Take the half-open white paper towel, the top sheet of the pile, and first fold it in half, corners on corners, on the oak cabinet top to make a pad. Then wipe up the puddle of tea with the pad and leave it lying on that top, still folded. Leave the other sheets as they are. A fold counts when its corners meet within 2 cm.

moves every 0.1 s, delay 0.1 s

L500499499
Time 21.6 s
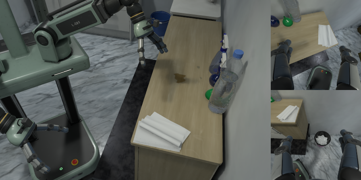C546 R435664345578560485483497401126t500425646i512574647m488574647e373630374 L517643440541579454439487422126t500575645i512426647m488426647e470605472

R500499500 L503507491
L508520477500501499500
L512533464500501498500
L513541456500501497500
L510545454500501497500
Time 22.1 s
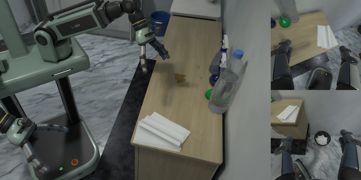C546 R435664345578560485483497401126t500425646i512574647m488574647e373630374 L520649433541579454438487423126t500575645i512426647m488426647e472609468

L506548455500501497500
L502550456500501497500
L499551457500501497500
L496551458500501497500
L494551459500502497500
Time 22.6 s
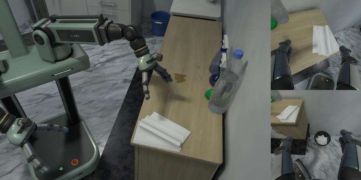C546 R435664345578560485483497401126t500425646i512574647m488574647e373630374 L522668416544577454437490423126t500575645i512426647m488426647e473624455

L495552463500502497500
L497552467500501497500
L499549476
L500542486
L499530494
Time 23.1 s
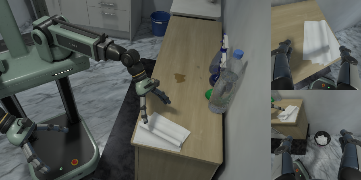C546 R435664345578560485483497401126t500425646i512574647m488574647e373630374 L521688403546576453435492424126t500575645i512426647m488426647e472640445

L499517498
hold
hold
L500500500
hold
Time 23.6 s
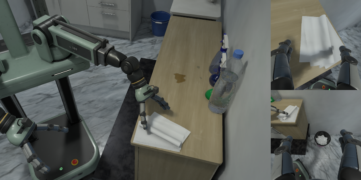C546 R435664345578560485483497401126t500425646i512574647m488574647e373630374 L521694402546576453435492424126t500575645i512426647m488426647e472646443

hold
L500501499
L500503498501500500500
L500505497
L500506497501500499500
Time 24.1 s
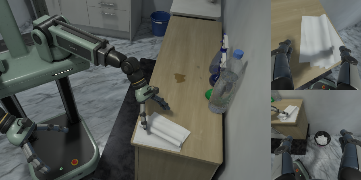C546 R435664345578560485483497401126t500425646i512574647m488574647e373630374 L521695402546576453435493424126t500575645i512426647m488426647e472647443

L500506497501500499500
L500506497
L500506497501500499500
L500506497
L500506498501499499500
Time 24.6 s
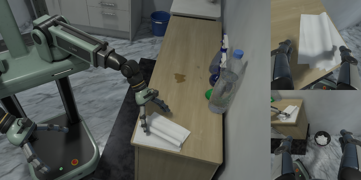C546 R435664345578560485483497401126t500425646i512574647m488574647e373630374 L521697401547576454435494424126t500575645i512426647m488426647e472649442

L500506498
L500507499
L500507499
L500507500
L500507500
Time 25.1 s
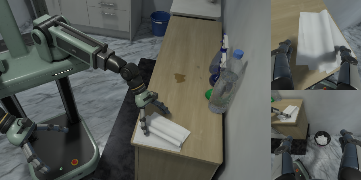C546 R435664345578560485483497401126t500425646i512574647m488574647e373630374 L521700400547576455436495424126t500575645i512426647m488426646e471651441

L500499500
hold
hold
hold
hold
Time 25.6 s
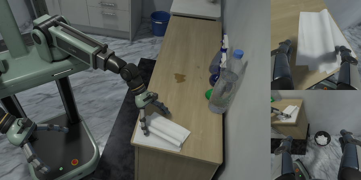C546 R435664345578560485483497401126t500425646i512574647m488574647e373630374 L521700400548576456436496424126t500575645i512426647m488426646e471651440

hold
L503498500504500498500
L507497501507500496500
L511497505
L513498510504500497500
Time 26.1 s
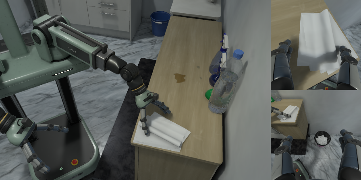C546 R435664345578560485483497401126t500425646i512574647m488574647e373630374 L523700400549577459436500423126t500575645i512426647m488426646e472651440

L514499515
L514499518
L514500519
L513500518
L510500513
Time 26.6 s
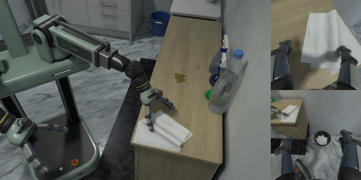C546 R435664345578560485483497401126t500425646i512574647m488574647e373630374 L528700406551577460436503423126t500575645i512426647m488426646e475650442

hold
L502499503
hold
hold
hold
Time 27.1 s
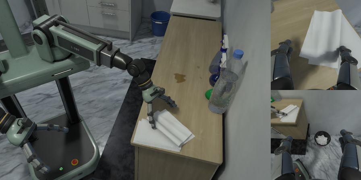C546 R435664345578560485483497401126t500425646i512574647m488574647e373630374 L530700409551577460436503423126t500575645i512426647m488426646e477650445

hold
hold
L499498499
hold
hold
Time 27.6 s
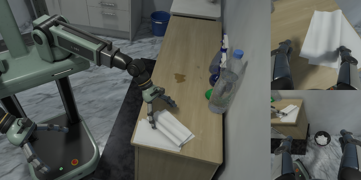C546 R435664345578560485483497401126t500425646i512574647m488574647e373630374 L530700409551577460436503423126t500575645i512426647m488426646e477650445

L500499500
hold
hold
L490497492497506500500
L480494485493511500500
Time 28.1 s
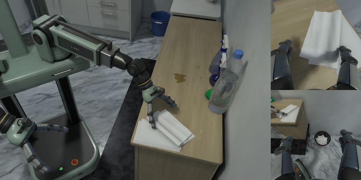C546 R435664345578560485483497401126t500425646i512574647m488574647e373630374 L530699409551577460436503423126t500575645i512426647m488426646e477650445

L472491478490516499500
L470491477489517499500
L472495478489517499500
L476500481491514499500
L484506487494510500500
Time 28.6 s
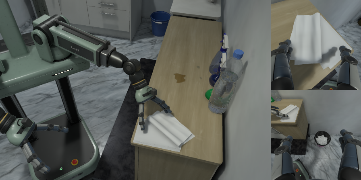C546 R435664345578560485483497401126t500425646i512574647m488574647e373630374 L520697401542570442422495438126t500575645i512426647m488426647e473651447

L492510495496506500500
L501509510498505500500
L508506525498507500500
L512502536499508500500
L514502541499509500500
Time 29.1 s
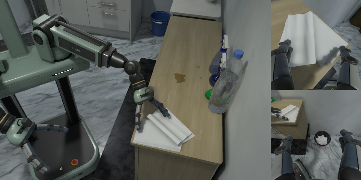C546 R435664345578560485483497401126t500425646i512574647m488574647e373630374 L518700402536567435416493446126t500575645i512426647m488427647e473655451

L516502543499509500500
L516502544498510500500
L517502544498510501500m500498499
L516502544498510501500
L516502544499509501500
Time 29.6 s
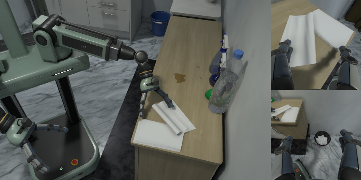C546 R435664345578560485483497401126t500425646i512574647m488574647e373630374 L523700418528565430410494458126t500575645i512426647m488427647e481656465

L516502544499509501500m500497499
L516501544499509501500
L516501544499509501500
L515501541499509501500
L513501536499508501500
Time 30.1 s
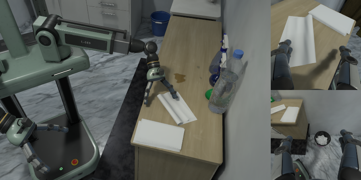C546 R435664345578560485483497401126t500425646i512574647m488574647e373630374 L529700434520564426405494470126t500575646i512426647m488425646e491657480

L509501525m500499500
hold
hold
hold
Lm500501500
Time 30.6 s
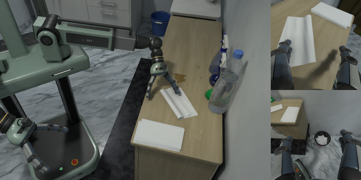C546 R435664345578560485483497401126t500425646i512574647m488574647e373630374 L532700442515563424403494475126t500575646i512426647m488425646e498657488

L500501501
L500499501t500496500i500504500m500505500
L500486501t500494502i500505502m500505502
L500473500500499501500t500487504i500510503m500511504
L501471497501493501500t500481504i500515503m500516504
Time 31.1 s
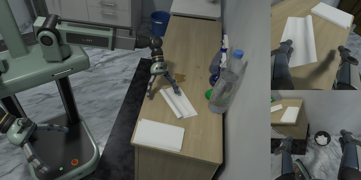C546 R435664345578560485483497401126t500425646i512574647m488574647e373630374 L532698443515563424403493475124t500570647i512430648m488429647e498657488

L501479495501485500500t500503498i500499499m500500499
L501490492502479500500t500504499i500497499m500498499
L501496492502476499500t500511496i500491497m500491497
L502498492502475499500
L503498492502475499500t500504498
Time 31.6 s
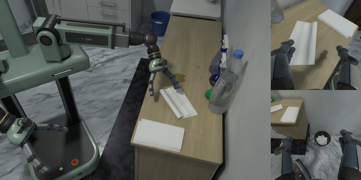C546 R435664345578560485483497401126t500425646i512574647m488574647e373630374 L533692441530565430411494455119t500568647i512432648m488432648e491650485

L507498491502475499500
L511499490502475498500
L515499489502474498500
L516499488502474498500
L515499487502474499500
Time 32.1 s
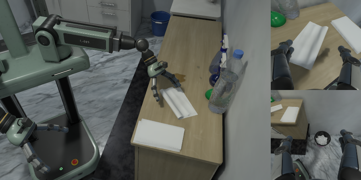C546 R435664345578560485483497401126t500425646i512574647m488574647e373630374 L537692438552566446431497428125t500571645i512430647m488430647e481649475

L512499486502475499500
L509498486502475498500
L504498487502475498500
L500497489502475498500
L496497491502475498500
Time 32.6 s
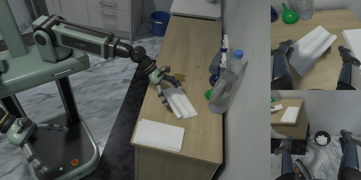C546 R435664345578560485483497401126t500425646i512574647m488574647e373630374 L542692433567567469458500409125t500571645i512430647m488430647e477649462

L492496493502475499500
L490496496502474499500
L491496497502474498500
L494496497503474498500
L498497495503474498500
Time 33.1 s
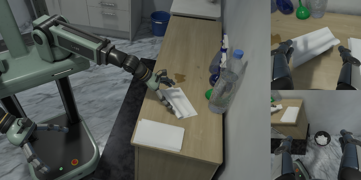C546 R435664345578560485483497401126t500425646i512574647m488574647e373630374 L539692432575566495490503401125t500571645i512430647m488430647e472649448

L501498494502474498500
L502503492502476498500
L503508492502479498500
L502508494501485499500
hold
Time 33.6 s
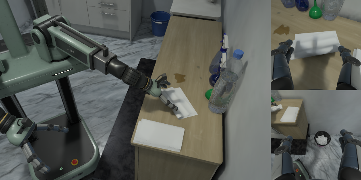C546 R435664345578560485483497401126t500425646i512574647m488574647e373630374 L539693430574565520522506403125t500571645i512430647m488430647e474650433

hold
hold
hold
hold
L498503498500496500500
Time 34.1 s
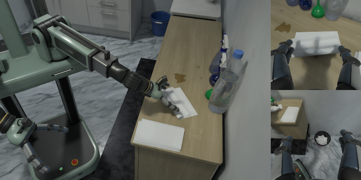C546 R435664345578560485483497401126t500425646i512574647m488574647e373630374 L539694429573564524527506404125t500571645i512430647m488430647e475652430

L496507497500493500500
L495510496500490500500
L496511496500491500500
L497512498500493500500
L498512499
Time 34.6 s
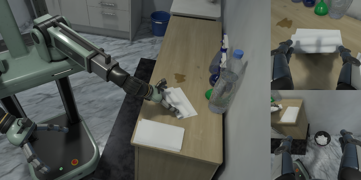C546 R435664345578560485483497401126t500425646i512574647m488574647e373630374 L538697428570564531535506407125t500571645i512430647m488430647e476654426

L501509500500501500500
L503505501500505500500
L505502502500509500500
L505501503500510500500
L505501503500510500500
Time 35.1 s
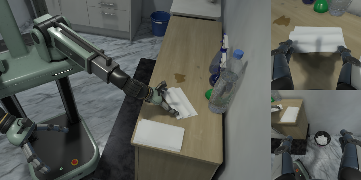C546 R435664345578560485483497401126t500425646i512574647m488574647e373630374 L539700429571564528532506406125t500571645i512430647m488430647e476657426

L505501503500509500500
L503500502500507500500
L502500501
hold
hold
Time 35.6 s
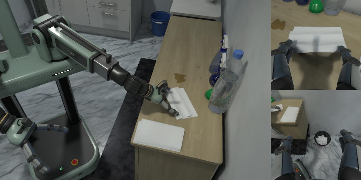C546 R435664345578560485483497401126t500425646i512574647m488574647e373630374 L541700429573564521523506403125t500571645i512430647m488430647e476657431

hold
L500500500499501500500
L500500500498501500500
L501500501498503500500
L502500501499504500500
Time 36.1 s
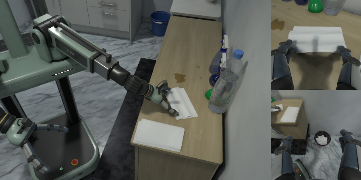C546 R435664345578560485483497401126t500425646i512574647m488574647e373630374 L541701429574565520522505402125t500571645i512430647m488430647e476657432

L503499501500505500500
L503499501500505500500
L503499501500505500500
L502499501500505499500
hold
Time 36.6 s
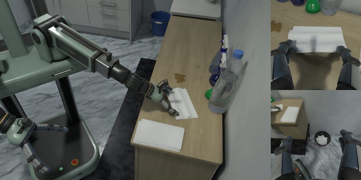C546 R435664345578560485483497401126t500425646i512574647m488574647e373630374 L542701430575565515516504401125t500571645i512430647m488430647e476657434

L501499500
L500499500500501500500
hold
L500499500
hold
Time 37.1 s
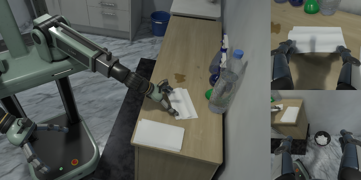C546 R435664345578560485483497401126t500425646i512574647m488574647e373630374 L542701430575564513513504401125t500571645i512430647m488430647e476657436

L500497500
L500488500
L500480500500501500500
L500480503500507500500
L501487507500515500500
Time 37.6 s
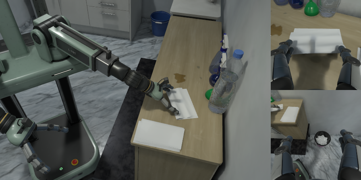C546 R435664345578560485483497401126t500425646i512574647m488574647e373630374 L542697430575564512512504401125t500571645i512430647m488430647e476655436

L502494510500521500500
L503497512500524500500
L503498512499525500500
L503498512499525500500
L503498512499525500500
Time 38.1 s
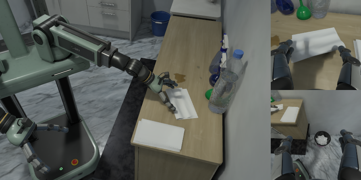C546 R435664345578560485483497401126t500425646i512574647m488574647e373630374 L543695433575565491485504401125t500571645i512430647m488430647e475652448

L504498512500525500500
L504497512500525499500
L504497511500525499500
L504497511500525499500
L504498510499525499500
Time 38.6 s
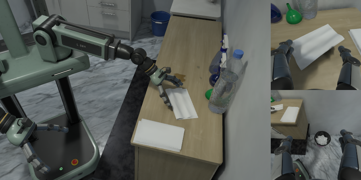C546 R435664345578560485483497401126t500425646i512574647m488574647e373630374 L544695437568565467454504411125t500571645i512430647m488430647e478652463

L504498510499526500500
L504498510499526500500
L504497511500526500500
L504497511500526499500
L505497511500525499500
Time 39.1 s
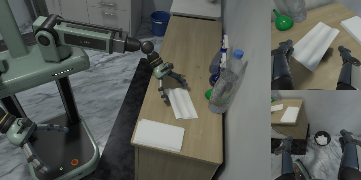C546 R435664345578560485483497401126t500425646i512574647m488574647e373630374 L546695441553565446427503432125t500571645i512430647m488430647e487652475

L505498510499525500500
L505498510499525500500
L504498510499526500500
L504498510500525500500
L504499510500525500500
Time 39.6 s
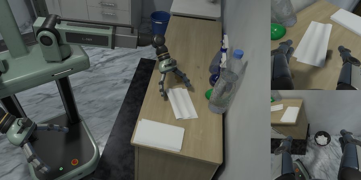C546 R435664345578560485483497401126t500425646i512574647m488574647e373630374 L547694445533564431408503460125t500571645i512430647m488430647e500652486

L504502509500524500500
L504506509499522500500
L503506507499515500500
hold
L500500501500503500500
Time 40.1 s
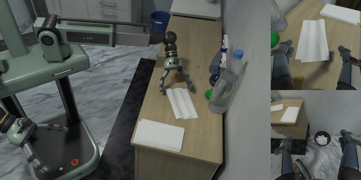C546 R435664345578560485483497401126t500425646i512574647m488574647e373630374 L548696448512564424401503487125t500571645i512430647m488430647e515654492

hold
hold
hold
L500502501t500494500i500505500m500506500
L501505502m500510500
